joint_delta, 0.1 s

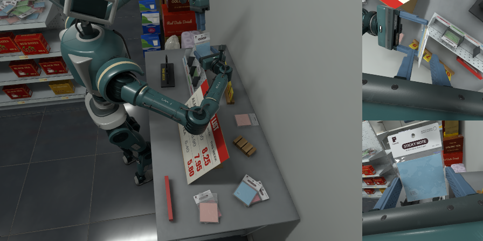R joints 73 61 -79 95 -15 46 -88, 506 -136 317, 17 98 -12, 99 -17 -1, 82. L joints 114 0 -92 50 -54 89 45, 514 -85 418, -7 -37 -93, 14 92 -37, 30. Torso joints 484. Base. Camera -68 -825 993, 30 48 -82, 84 -54 0

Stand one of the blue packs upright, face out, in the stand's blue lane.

R497500502500498500500486 L484500494522493475504500
